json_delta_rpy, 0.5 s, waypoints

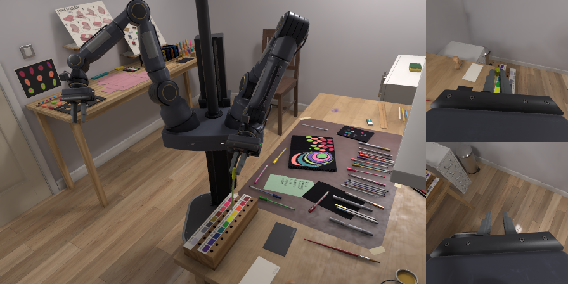R 313 -480 347, 60 2 -80, 3 -100 0, 24. L 520 120 238, 85 -31 -43, -34 -94 0, 10. Base. Camera 1304 171 820, -85 -12 -51, -8 99 -10

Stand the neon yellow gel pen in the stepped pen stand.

{"right": {"position": {"x": -0.5, "y": 0.0, "z": 0.2}}, "left": {"position": {"x": 0.6, "y": 6.1, "z": -37.5}, "rotation": {"roll": 0.0, "pitch": 0.1, "yaw": 0.7}, "grip": 0.00}, "base": {"forward": -0.1, "left": 0.0, "turn_left": 0.0}}
